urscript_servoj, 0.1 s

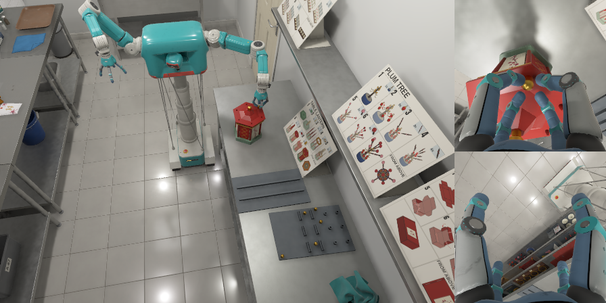R joints 12 144 0 118 -35 78 109, 293 -384 1284, 0 0 -100, 0 100 0, 126, tips 0 -73 123, 72 0 123, 0 72 123, -72 0 123. L joints 65 74 -60 72 -89 90 100, 509 503 1086, 0 0 -100, 4 100 0, 24, tips 0 19 122, 19 0 121, 0 -19 122, -18 0 121. Torso joints 560. Base. Camera 1825 73 2451, -58 10 -81, 16 99 0
servoj([0.2051, 2.5199, -0.0040, 2.0542, -0.6181, 1.3644, 1.9063]) # right
rq_move(0) # right
set_thumb([0.000, -0.073, 0.123]) # right
set_index([0.072, 0.000, 0.123]) # right
set_middle([0.000, 0.072, 0.123]) # right
set_ring([-0.072, 0.000, 0.123]) # right
servoj([1.1402, 1.2906, -1.0493, 1.2632, -1.5449, 1.5769, 1.7420]) # left
rq_move(206) # left
set_thumb([0.000, 0.019, 0.122]) # left
set_index([0.019, 0.000, 0.121]) # left
set_middle([0.000, -0.019, 0.122]) # left
set_ring([-0.018, 0.000, 0.121]) # left
set_torso([0.560])
set_base([0.000, 0.000, 0.0000])

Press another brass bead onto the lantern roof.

servoj([0.2033, 2.5197, -0.0038, 2.0542, -0.6187, 1.3632, 1.9061]) # right
servoj([1.2080, 1.2932, -1.0339, 1.2984, -1.5270, 1.6573, 1.7703]) # left
rq_move(195) # left
set_thumb([0.000, 0.021, 0.123]) # left
set_index([0.021, 0.000, 0.122]) # left
set_middle([0.000, -0.021, 0.123]) # left
set_ring([-0.022, 0.000, 0.123]) # left
set_base([0.000, 0.000, 0.0003])
